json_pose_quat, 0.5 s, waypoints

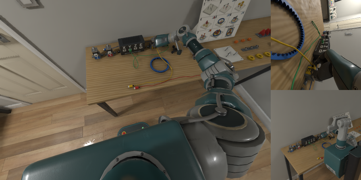R 667 -346 54, 65 -1 -76, 3 100 1, 4, tips 17 33 124, 16 59 126, 7 45 63, -10 43 56, -22 42 50. Base. Camera 110 -21 563, 41 -11 -91, -27 -96 0
{"arm": {"position": [0.667, -0.346, 0.054], "rotation": [0.344, 0.014, 0.939, 0.002], "gripper": 0.004, "thumb": [0.017, 0.033, 0.124], "index": [0.016, 0.059, 0.126], "middle": [0.007, 0.045, 0.063], "ring": [-0.010, 0.043, 0.056], "little": [-0.022, 0.042, 0.050]}, "base": [0.000, 0.000, 0.000]}

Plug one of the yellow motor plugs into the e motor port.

{"arm": {"position": [0.671, -0.348, 0.053], "rotation": [0.346, 0.015, 0.938, 0.001], "gripper": 0.000, "thumb": [0.017, 0.055, 0.115], "index": [0.020, 0.035, 0.115], "ring": [-0.011, 0.043, 0.056]}}
